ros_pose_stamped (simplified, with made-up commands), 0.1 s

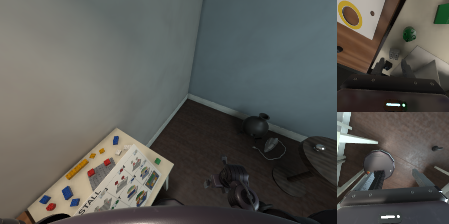R 242 -250 117, 0 0 -100, 0 -100 0, 110. L -4 393 54, -14 -29 -95, 98 -14 -10, 47. Base. Camera 129 1 804, 67 -1 -75, -2 -100 0
right_pose: {position: {x: 0.2415, y: -0.2501, z: 0.1167}, orientation: {x: 1.000, y: 0.000, z: -0.001, w: 0.001}}
right_gripper: {position: 0.1100}
left_pose: {position: {x: -0.0042, y: 0.3928, z: 0.0541}, orientation: {x: 0.741, y: 0.652, z: -0.150, w: 0.065}}
left_gripper: {position: 0.0474}
base: {forward: 0.0000, left: 0.0000, turn_left: 0.000}

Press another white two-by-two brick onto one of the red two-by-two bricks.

right_pose: {position: {x: 0.2414, y: -0.2501, z: 0.1167}, orientation: {x: 1.000, y: 0.000, z: -0.001, w: 0.000}}
left_pose: {position: {x: -0.0038, y: 0.3926, z: 0.0455}, orientation: {x: 0.743, y: 0.649, z: -0.151, w: 0.064}}
base: {forward: 0.0000, left: 0.0002, turn_left: 0.000}
